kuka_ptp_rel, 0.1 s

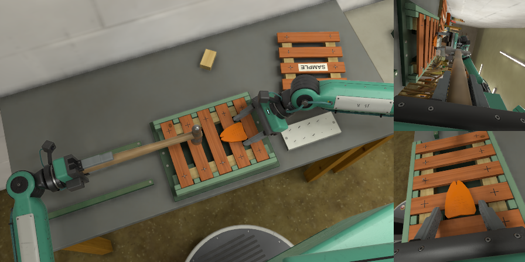R joints 38 59 -66 116 -93 43 -42, 466 -154 58, 10 70 -71, 99 -14 0, 68. L joints 17 37 -16 90 130 -85 7, 517 208 166, -14 -99 2, 0 2 100, 32. Torso joints 720. Base. Camera 198 132 1060, 30 -16 -94, -45 -89 0

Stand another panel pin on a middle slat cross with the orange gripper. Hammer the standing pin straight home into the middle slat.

R: PTP_REL {A1 0.03, A2 -0.07, A3 -0.01, A4 -0.02, A5 0.00, A6 0.05, A7 0.04}
R: GRIP(28.1)
L: GRIP(0.0)
